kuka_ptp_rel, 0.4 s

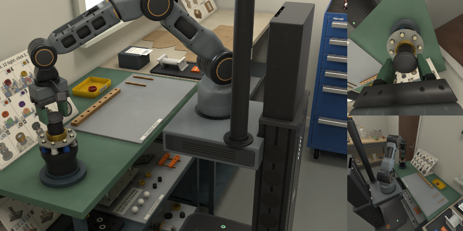R joints -47 37 77 0 67 69, 430 392 1031, 0 0 -100, 38 92 0, 53. Torso joints 526. Base. Camera -353 1289 1626, 36 -80 -47, -92 -40 -3

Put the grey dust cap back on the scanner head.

PTP_REL {A1 -0.01, A2 0.92, A3 0.80, A4 0.01, A5 -1.70, A6 0.01}
GRIP(39.0)
